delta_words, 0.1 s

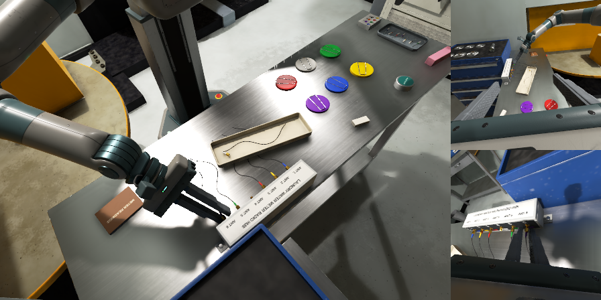R -65 568 189, 71 66 -25, -67 53 -52, 15. L 299 307 614, -72 38 -58, -64 -5 77, 128. Camera 600, -8 84 54, 100 10 0

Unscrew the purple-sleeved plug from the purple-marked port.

R up 1 near 3 tipaway 8 cw 1 tipright 11 L right 0 tipaway 0
